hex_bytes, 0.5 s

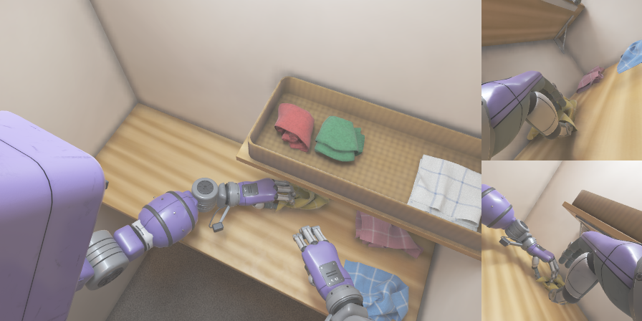R 97 774 204, -15 87 48, -28 -50 82, 52, tips 14 13 124, 21 80 126, 4 80 125, -13 80 122. L 71 916 379, 64 76 7, -76 65 -8, 33, tips 15 -23 124, 21 -71 125, 4 -71 125, -13 -69 122. Base. Camera 1748, -4 87 49, 100 5 0

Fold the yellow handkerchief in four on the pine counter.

80080080080080080075380080080080080080080080080080080080080A8547FC76B80F810D068027D1801800838800800854801800841800800800800
